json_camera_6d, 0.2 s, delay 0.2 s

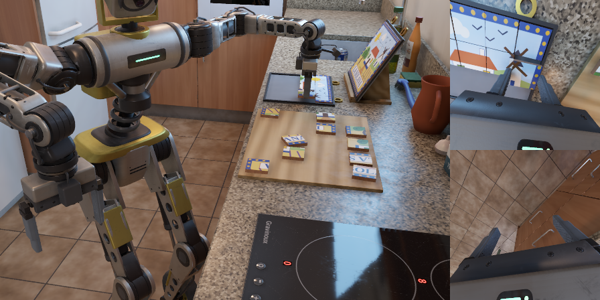R -281 143 817, -1 88 47, 72 -32 62, 110. L 280 -205 1551, -1 86 52, -16 51 -84, 55. Base. Camera 584, 1 -88 -47
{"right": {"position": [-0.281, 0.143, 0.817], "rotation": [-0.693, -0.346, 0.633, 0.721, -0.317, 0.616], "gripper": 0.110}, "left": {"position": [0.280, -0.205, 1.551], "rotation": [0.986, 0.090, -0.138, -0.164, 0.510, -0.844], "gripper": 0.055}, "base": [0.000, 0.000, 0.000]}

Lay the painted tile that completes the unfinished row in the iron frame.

{"right": {"position": [-0.281, 0.143, 0.817], "rotation": [-0.693, -0.345, 0.633, 0.721, -0.317, 0.617], "gripper": 0.110}, "left": {"position": [0.283, -0.203, 1.552], "rotation": [0.986, 0.087, -0.140, -0.165, 0.517, -0.840], "gripper": 0.049}, "base": [0.000, 0.000, 0.000]}
